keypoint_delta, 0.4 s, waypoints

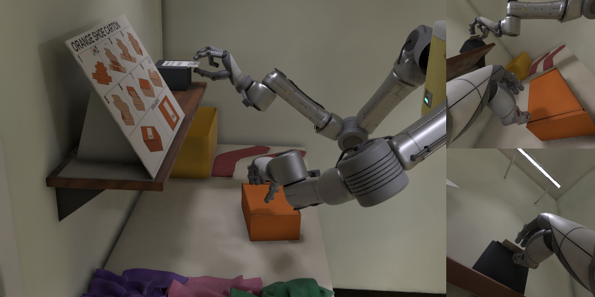R -76 347 1691, -100 -1 8, 1 -100 0, 24, tips 15 30 134, 26 70 135, 7 71 136, -11 43 71. L 124 642 1382, -12 91 38, 29 40 -87, 52, tips 13 -17 134, 25 -85 135, 6 -84 135, -11 -85 131. Base. Camera 803, 0 35 94, 100 -1 0

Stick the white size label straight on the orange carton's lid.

R500500500500488500500512500t501507500i500494500m500493500r499500500 L500500500501502496498498504t500500500i500500500r500500500 B500500500
